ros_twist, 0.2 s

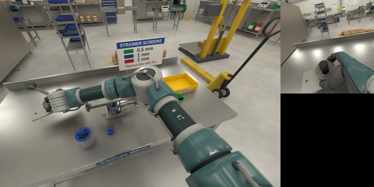R 643 271 88, 20 69 -70, 96 -28 0, 63, tips 14 8 124, 22 86 125, 5 86 125, -10 43 56, -22 41 51. Base. Camera 135 -26 517, 70 -23 -68, -31 -95 0

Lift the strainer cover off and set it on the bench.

twist: {linear: {x: 0.020, y: 0.096, z: -0.142}, angular: {x: 0.01, y: -0.02, z: 0.14}}
gripper: {position: 0.048}
thumb: {thumb_x: 0.000, thumb_y: 0.000, thumb_z: 0.000}
index: {index_x: 0.000, index_y: 0.000, index_z: 0.000}
middle: {middle_x: 0.000, middle_y: 0.000, middle_z: 0.000}
ring: {ring_x: 0.000, ring_y: 0.000, ring_z: 0.000}
little: {little_x: 0.000, little_y: 0.000, little_z: 0.000}
cmd_vel: {linear: {x: 0.000, y: 0.000}, angular: {z: 0.00}}
